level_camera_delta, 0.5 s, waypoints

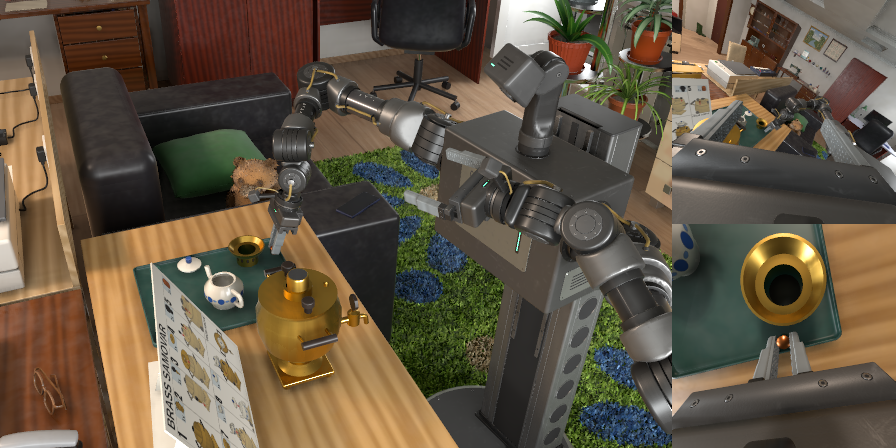R -146 1051 1446, -27 96 -9, -33 0 94, 17. L 170 591 1020, -73 7 68, 64 -28 71, 110. Base. Camera 1094, 1 56 83, 100 -1 0

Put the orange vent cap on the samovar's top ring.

R554391360500481500483 L500500499 B500500500
